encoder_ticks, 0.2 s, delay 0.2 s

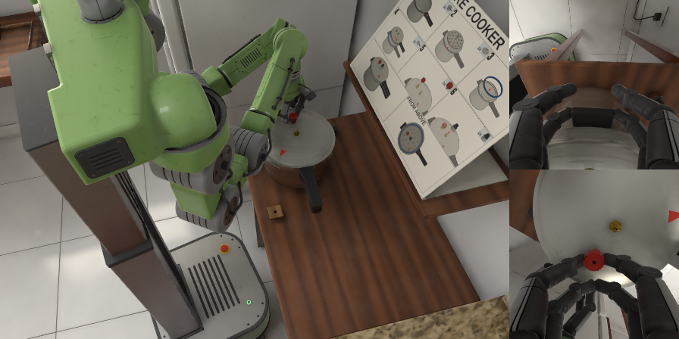R joints -42 2 66 43 123 143 -37, 434 118 973, 0 0 -100, -92 -38 0, 17, tips 18 -16 146, 18 17 146, -18 6 142, -18 -4 142. L joints 9 -15 60 62 137 145 -73, 465 195 902, -6 -25 -97, 98 -21 0, 43, tips 18 30 147, 18 -30 147, -18 -36 147, -18 34 147. Torso joints 766. Base. Camera 25 -636 1911, 20 54 -82, 91 -42 -5
1571,2065,2797,2540,3450,3679,1625,17,18,-16,146,18,17,146,-18,6,142,-18,-4,142,2145,1873,2726,2756,3610,3695,1214,43,18,30,147,18,-30,147,-18,-36,147,-18,34,147,766,0,0,2048

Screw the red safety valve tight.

1586,2140,2655,2641,3389,3753,2162,2,18,7,135,18,-16,130,-18,-14,131,-18,15,131,2146,1872,2725,2759,3612,3693,1215,44,18,30,147,18,-30,146,-18,6,132,-18,-6,132,766,0,0,2048
